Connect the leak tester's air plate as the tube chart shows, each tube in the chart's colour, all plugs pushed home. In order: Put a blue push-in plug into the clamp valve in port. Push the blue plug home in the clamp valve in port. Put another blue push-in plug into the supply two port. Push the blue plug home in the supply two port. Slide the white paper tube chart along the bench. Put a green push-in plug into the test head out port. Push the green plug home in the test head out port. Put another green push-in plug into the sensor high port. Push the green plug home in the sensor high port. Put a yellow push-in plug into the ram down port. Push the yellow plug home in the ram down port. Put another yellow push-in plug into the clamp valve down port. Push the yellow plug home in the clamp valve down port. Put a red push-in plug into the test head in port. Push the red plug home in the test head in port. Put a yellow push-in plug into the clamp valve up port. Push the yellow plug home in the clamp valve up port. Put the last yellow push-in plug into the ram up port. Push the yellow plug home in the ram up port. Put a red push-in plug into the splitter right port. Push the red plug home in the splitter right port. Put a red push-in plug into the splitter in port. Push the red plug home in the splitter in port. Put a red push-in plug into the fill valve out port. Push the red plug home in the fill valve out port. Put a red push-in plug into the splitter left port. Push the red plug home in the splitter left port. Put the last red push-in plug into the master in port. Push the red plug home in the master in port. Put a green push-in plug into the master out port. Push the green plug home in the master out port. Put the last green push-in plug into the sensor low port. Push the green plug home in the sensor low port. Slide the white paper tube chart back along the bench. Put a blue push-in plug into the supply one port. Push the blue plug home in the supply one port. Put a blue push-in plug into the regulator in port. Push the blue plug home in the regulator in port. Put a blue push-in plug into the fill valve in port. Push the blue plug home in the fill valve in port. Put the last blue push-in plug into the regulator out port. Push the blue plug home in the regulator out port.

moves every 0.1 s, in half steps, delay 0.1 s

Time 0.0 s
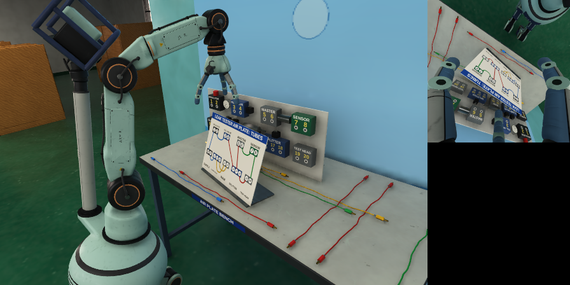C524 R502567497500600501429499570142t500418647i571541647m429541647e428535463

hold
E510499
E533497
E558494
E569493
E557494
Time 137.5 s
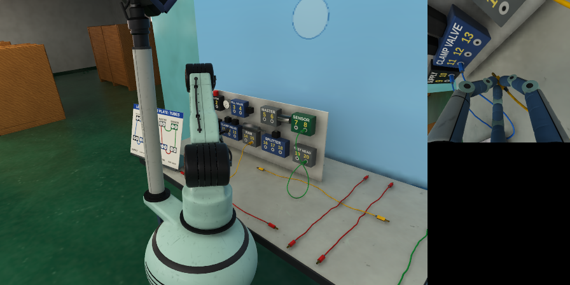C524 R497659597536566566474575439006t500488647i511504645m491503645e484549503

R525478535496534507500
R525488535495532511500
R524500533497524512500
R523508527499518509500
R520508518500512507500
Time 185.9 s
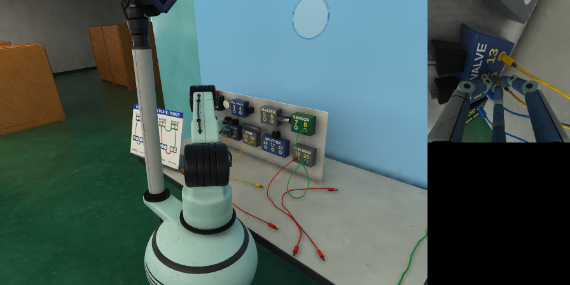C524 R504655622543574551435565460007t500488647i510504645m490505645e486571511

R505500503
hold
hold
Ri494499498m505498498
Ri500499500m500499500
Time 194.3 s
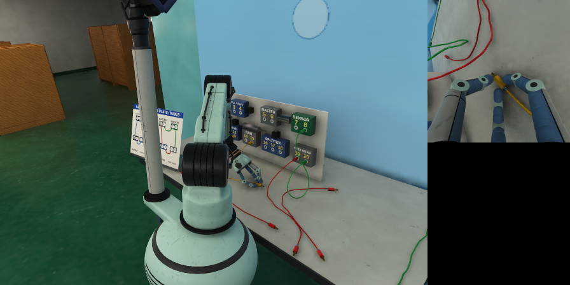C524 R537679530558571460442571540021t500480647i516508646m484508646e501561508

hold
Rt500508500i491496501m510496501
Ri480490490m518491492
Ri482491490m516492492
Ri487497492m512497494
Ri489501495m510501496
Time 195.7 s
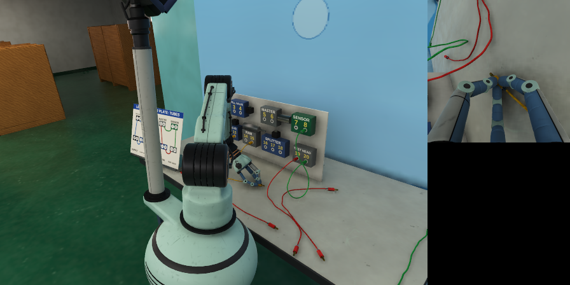C524 R538679530558571460442571540005t500489646i510502644m490503645e501561508

R475478517
R481486514
hold
hold
hold
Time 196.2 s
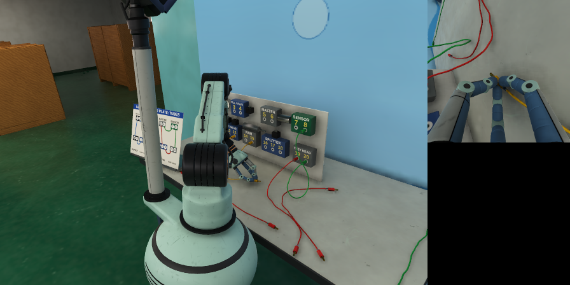C524 R533675532558571460442571540005t500489646i510503644m490503645e498559508

R498484503500494500500
R493466510499486502500
R488456521497478501500
R484458532496472499500
R480458542493466500500
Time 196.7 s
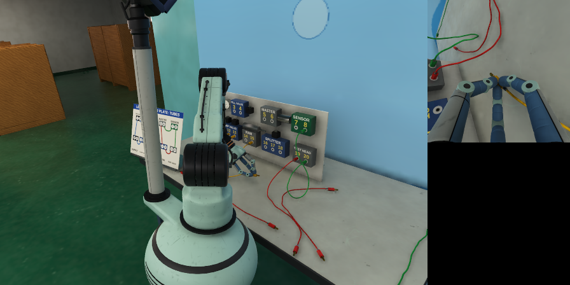C524 R532669535561571465438571534005t500489646i510503644m490503645e497554506

R481460547493464500500
R480462552496464499500
R479464553496464499500
R481468554496464499500
R482468557496462499500
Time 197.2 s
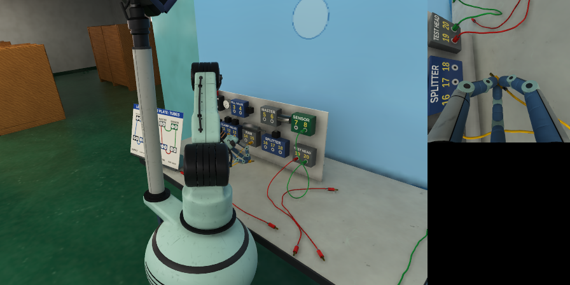C524 R527658550570569485431572505005t500489646i510503644m490503645e490548503

R482470560496462499500
R482472560497464501500
R484476561497464501500
R484478561497462501500
R485482559497462501500
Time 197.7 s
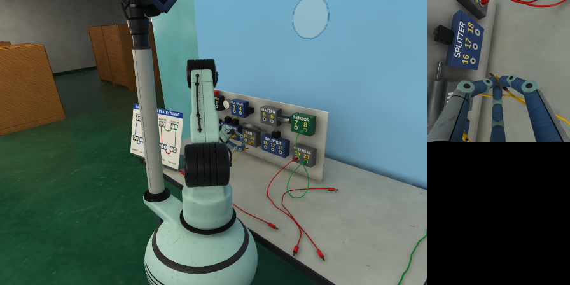C524 R522650567572569507433571479005t500489646i510503644m490503645e487545501

R486486558497464501500
R486494558494462501500
R489502557494462501500
R494510553494464501500
R500518550494468501500
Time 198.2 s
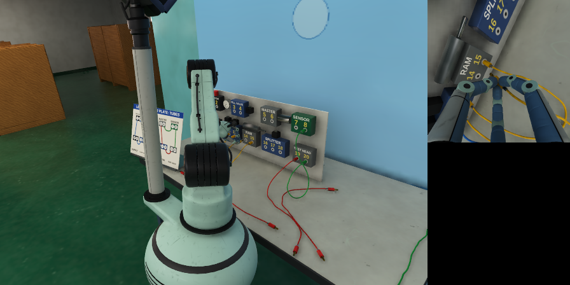C524 R518649583565571527444569454005t500489646i510503644m490503645e487546501

R506526545496474499500
R512530537498482499500
R511522524500490500500
R510514511500494500500
R505504503
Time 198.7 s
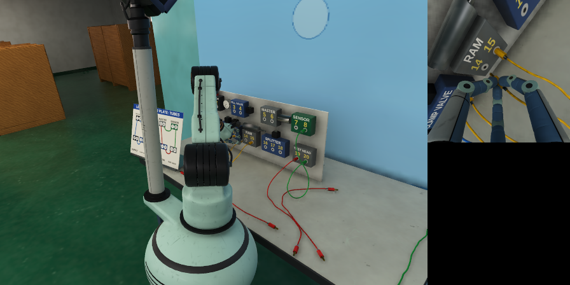C524 R520655592560572536453567443005t500489646i510503644m490503645e490552505

R502502501
hold
hold
hold
R509498508499504502500
R518498517499506502500
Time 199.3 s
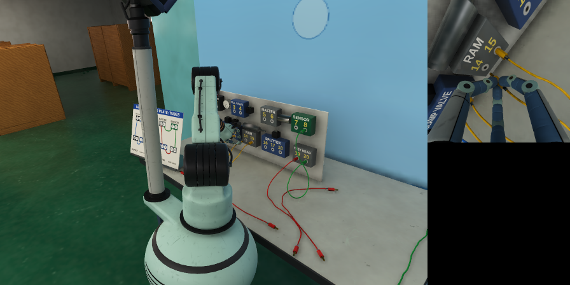C524 R520655593559572536454567442005t500489646i510503644m490503645e490552505

R520500518
R516498515
R513498513
R511500512
R511500512
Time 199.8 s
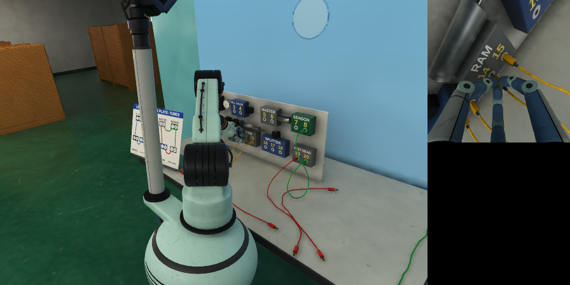C524 R525655597559573535452567443006t500489646i510503645m490504645e492556507

R512498510500500500500
R509498508
hold
hold
Rt500499501i490494496m510494496
Ri486491493m515491493
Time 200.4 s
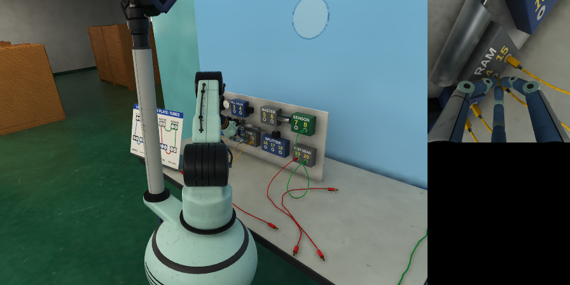C524 R526655599559573534452566443007t500489646i510506645m490506645e493557507

hold
Ri486493493m514493493
Rm513495493
Ri485496493m513497493
hold
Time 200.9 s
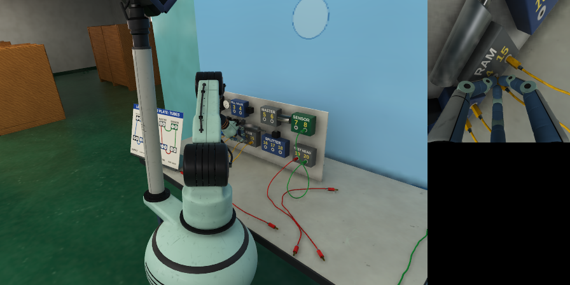C524 R526655599559573534452566443005t500488647i510502646m490502646e493558507

hold
hold
R503502502
hold
R504502505
R506500506
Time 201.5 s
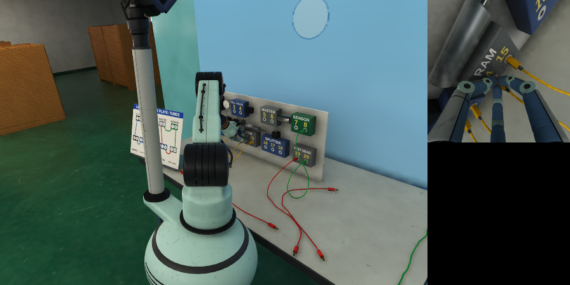C524 R526655599559573534452566443005t500488647i509502646m490503646e493558507

hold
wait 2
Ri493498497m507498497
R503502502i500499500m500499500
R500500500t500498500i502501500m498501500
R495500497501498498500t500495500i504502500m496502500
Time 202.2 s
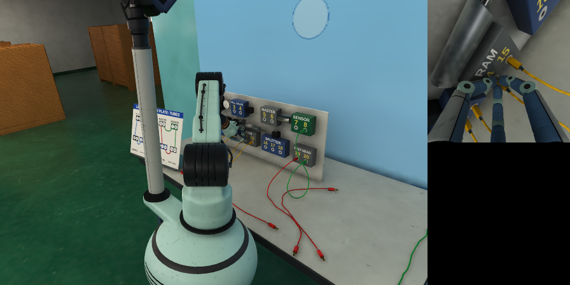C524 R527655599559573534452566443006t500488647i510502647m489503646e493558507

R489502491502496497500t500493500i507506500m494505500
R485504486503496495500t500495500i506506500m495506500
R485504486505496496500t500498500i503504500m497504500
R490506489
R497506493i500501500
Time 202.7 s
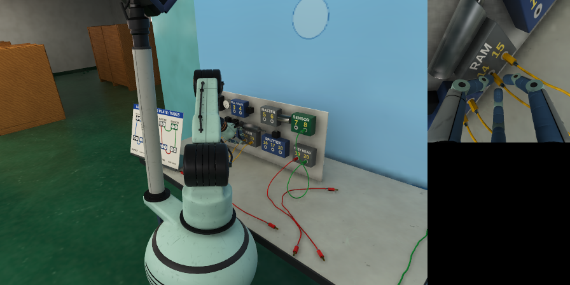C524 R524655597560570538455569443021t500481647i516508646m484509646e492555506

hold
hold
hold
Ri482490492m518490493
Ri479488486m522488486
Ri479488485m521488485
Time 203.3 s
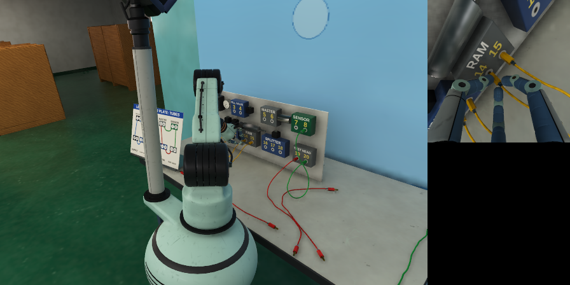C524 R524656596560570538455569443010t500481647i509505644m491505644e491555506

Ri479490484m521491484
Ri478494484m523494484
R501498503501500498500m523495484
Ri478495484
hold
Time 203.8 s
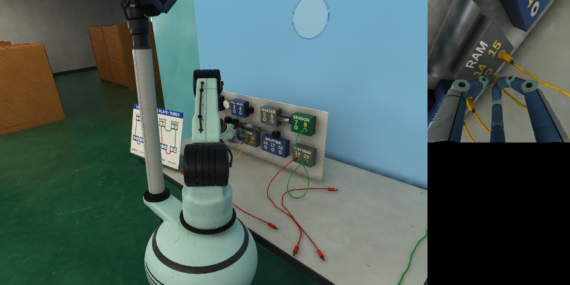C524 R523656596561570538456570444008t500481647i508500641m492500642e491555506

hold
R506500506
R511502509
R517504514
R524504518
R524500518
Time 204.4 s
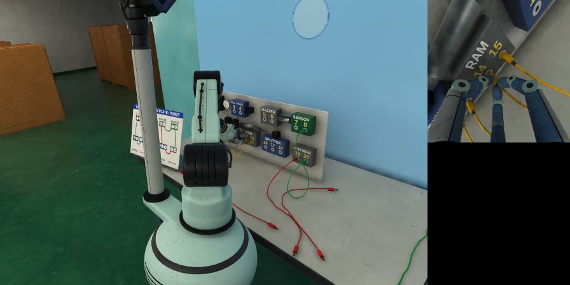C524 R524657597561570538456569443008t500481647i508502642m492502642e492557507

R521500516
R518500517
R515500514
R507502504
R499504497
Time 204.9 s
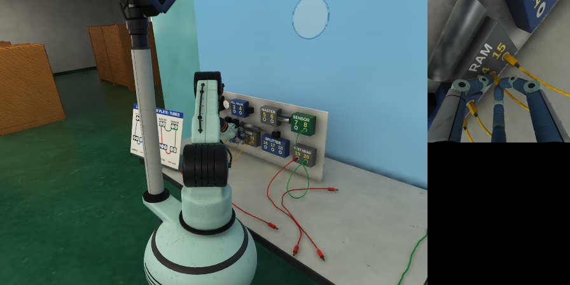C524 R525656598560570538456569443009t500481647i509505642m492504642e492557507

R498502496
hold
hold
R499496497t500498499i498504500m503504499
R495492497i514512507m486512506
R488486492i516514507m484514506
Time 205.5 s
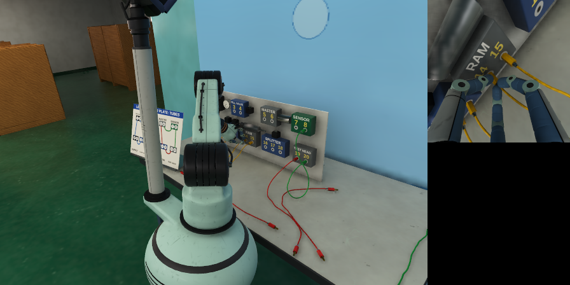C524 R525657597561570538456570444009t500480647i508502641m492501642e492556507

R482480488498498499500m486511505
R482478483496492499500i503502501m497502501
R484478480494482498500i497498499m503498499
R488478468489474498500i496497499m504497499
R490474457487468498500
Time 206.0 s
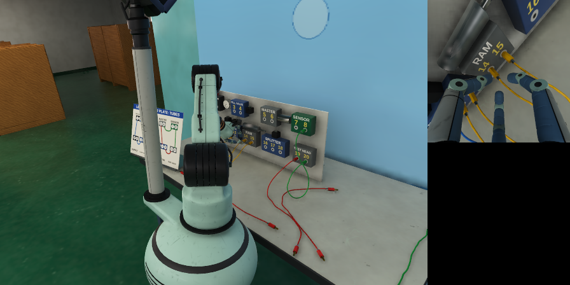C524 R521652593559570541460569439032t500479646i521513648m479513647e491549503

R492474450488466500500
R493474445487464501500
R497476443486464503500m500499500
R500478442488466504500
R500480438488466504500
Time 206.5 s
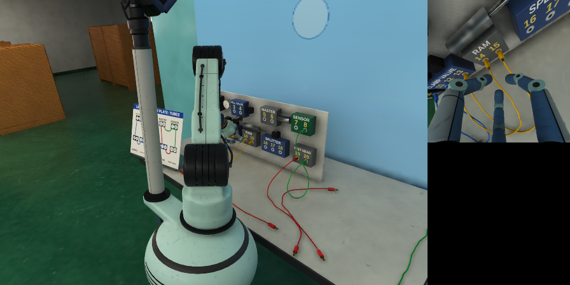C524 R518645580544575549483561423028t500479646i519511647m481511647e495532492

R502480435488464504500
R503480433487464506500
R503482433487466506500
R505484431487466506500
R507486431488466504500
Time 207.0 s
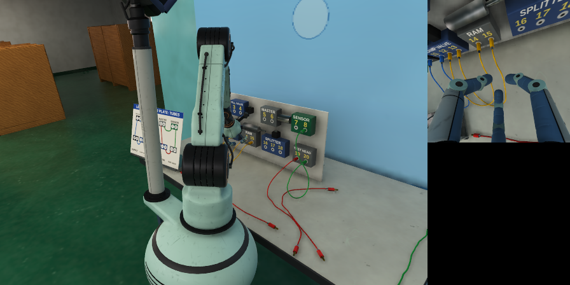C524 R518640563524582552508552415027t500479646i519511647m481511646e501519478

R508486429488466504500
R511490426488464504500
R511492421489462505500
R513494422494464506500
R514496416497464505500
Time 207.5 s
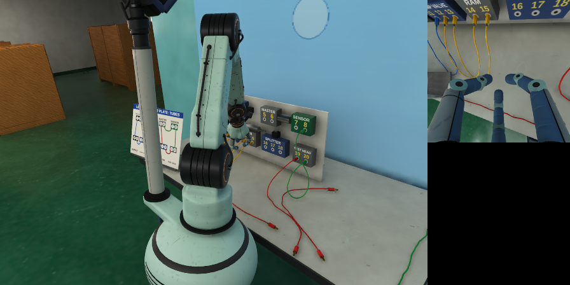C524 R520636546506587549533544416027t500479646i519511647m481511646e507510463

R518496411497462505500
R520498408496462507500
R523502407496464507500
R526504409494464506500
R528506411491462506500
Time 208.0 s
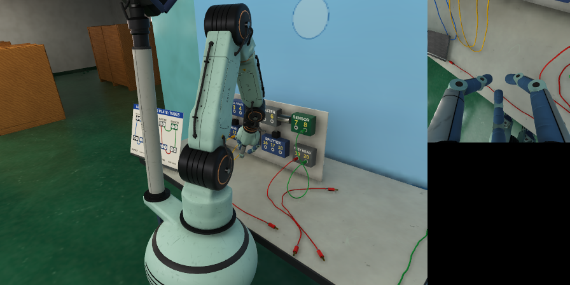C524 R524634522485588545557545431027t500479646i519511647m481511646e512506451

R528508413489464505500
R531512413489464505500
R534514419489464505500
R536516423488462507500
R537518426488462507500
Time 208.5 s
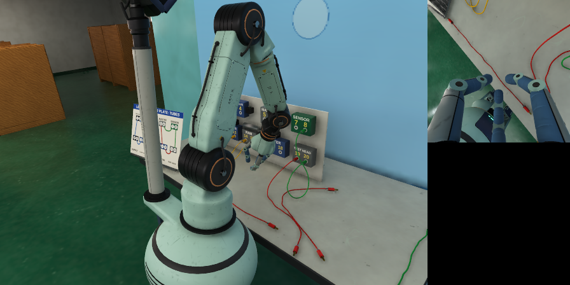C524 R531636498468589532574544450027t500479646i519511647m481511646e520506446

R538520427491464506500
R539522430491462506500
R539526433491462506500
R542528436493462507500
R542528439495464508500
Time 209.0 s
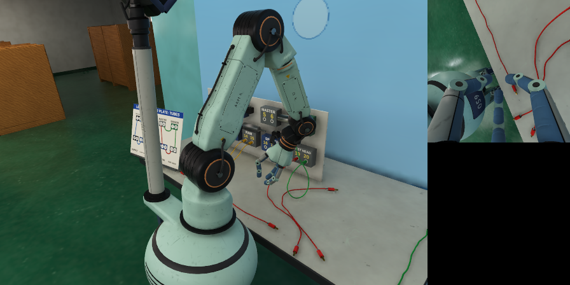C524 R541641476453588509585548477027t500479646i519511647m481511646e532512447

R543530442495464508500
R545530443495464508500
R545532446496462507500
R544534448497462508500
R543536449499464509500
